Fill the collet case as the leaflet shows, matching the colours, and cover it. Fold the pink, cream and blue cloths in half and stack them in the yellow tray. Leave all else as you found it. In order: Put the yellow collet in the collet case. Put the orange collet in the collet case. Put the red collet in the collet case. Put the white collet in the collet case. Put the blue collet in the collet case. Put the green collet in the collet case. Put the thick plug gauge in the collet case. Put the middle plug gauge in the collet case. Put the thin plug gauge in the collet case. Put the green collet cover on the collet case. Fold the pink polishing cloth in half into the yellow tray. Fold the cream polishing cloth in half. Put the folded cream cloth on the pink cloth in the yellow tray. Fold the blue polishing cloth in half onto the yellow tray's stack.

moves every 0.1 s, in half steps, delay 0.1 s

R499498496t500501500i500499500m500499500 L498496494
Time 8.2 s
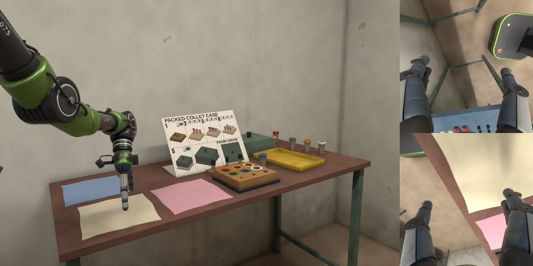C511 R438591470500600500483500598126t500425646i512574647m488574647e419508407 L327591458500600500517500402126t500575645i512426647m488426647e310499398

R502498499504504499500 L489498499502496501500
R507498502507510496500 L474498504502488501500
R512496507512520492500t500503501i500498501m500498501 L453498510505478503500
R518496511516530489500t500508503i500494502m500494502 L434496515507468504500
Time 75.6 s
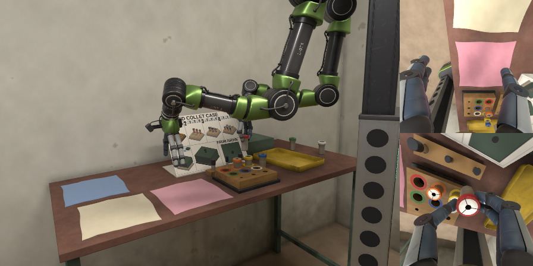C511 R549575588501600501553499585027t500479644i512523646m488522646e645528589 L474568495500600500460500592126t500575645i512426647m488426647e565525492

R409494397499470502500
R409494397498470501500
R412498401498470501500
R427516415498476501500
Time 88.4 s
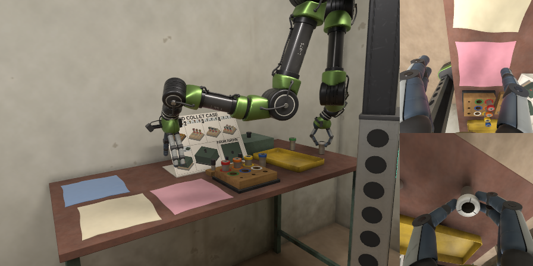C511 R665601645500600500587500451030t500477644i512524645m488525645e641525563 L474568495500600500460500592126t500575645i512426647m488426647e565525492

Rt500499502i500499501m500498501
Rt500505499i500496500m500496500
Rt500517495i500487497m500487497
Rt500521492i500484495m500484495
Rt500515494i500487496m500487496
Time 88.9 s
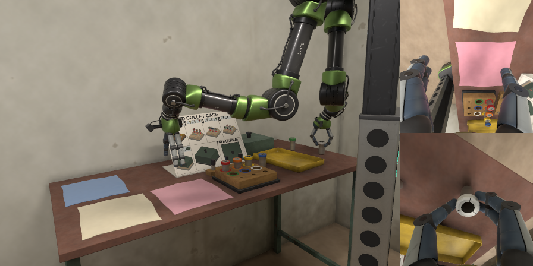C511 R665601645500600500587500451027t500478644i512523646m488523646e641525563 L474568495500600500460500592126t500575645i512426647m488426647e565525492

Rt500513495
Rt500511497i500488497m500488497
Ri500489497m500489497
Rt500510497
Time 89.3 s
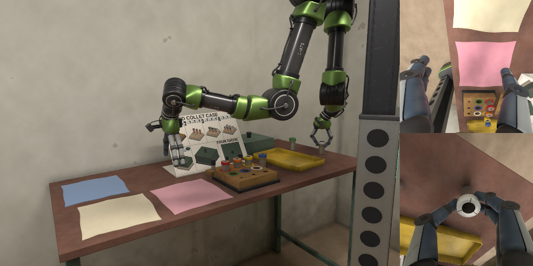C511 R665601645500600500587500451026t500480644i512522646m488522646e641525563 L474568495500600500460500592126t500575645i512426647m488426647e565525492

Rt500510497i500491498m500491498
Rt500509497i500492498m500493498
Rt500508498i500493498
Rt500507498m500494498
Rt500506498i500494498
hold
R502496499t500506499i500495499m500495499
R502488499i500494499
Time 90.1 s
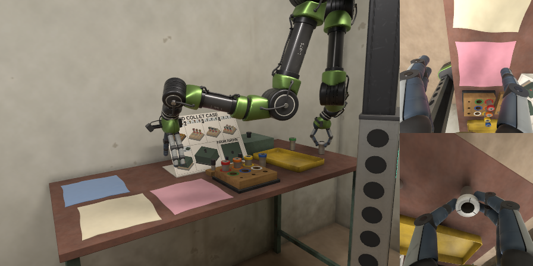C511 R665601645500600500587500451027t500478645i512522646m488522646e641525563 L474568495500600500460500592126t500575645i512426647m488426647e565525492

R502478499t500508498m500494498
R502464499t500507498i500494498m500494498
R502440499t500505498i500495498m500495498
R502408499t500504499i500496499m500497499
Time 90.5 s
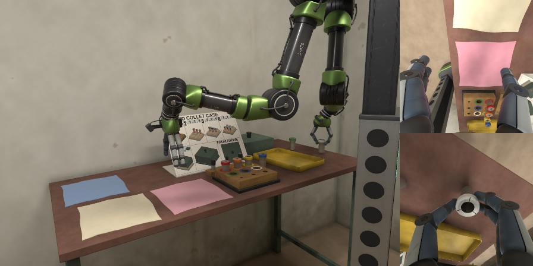C511 R665597645500600500587500451027t500478645i512522646m488522646e641525562 L474568495500600500460500592126t500575645i512426647m488426647e565525492

R495388506500498500500t500503499i500497499
R481382514500494500500t500505499i500496499
R457404531500486500500m500496499
R429440550500476500500t500506498
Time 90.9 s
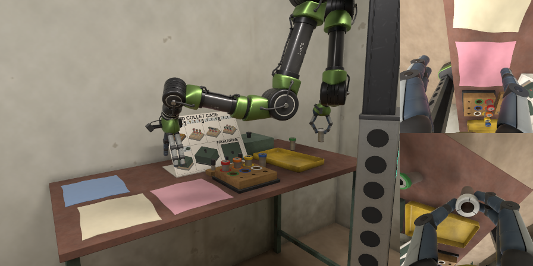C511 R664580646500600500588500453028t500478645i512522646m488523646e641524561 L474568495500600500460500592126t500575645i512426647m488426647e565525492

R409472566498470501500t500505498
R397490574498466501500
R391496576501464502500
R387498571501462502500t500506499i500495499m500495499
